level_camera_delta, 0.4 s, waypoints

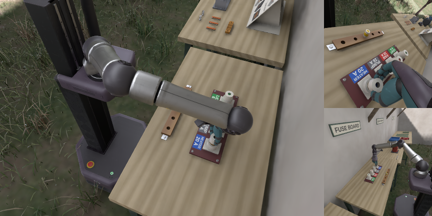R 200 771 454, -1 98 -17, 1 17 98, 29, tips 14 25 124, 23 69 125, 6 69 125, -10 43 56, -22 42 51. Base. Camera 848, 0 79 61, 100 0 0

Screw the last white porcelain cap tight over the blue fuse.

R500501500500630499485t502521494i498489497m500489496r500500500l501500500
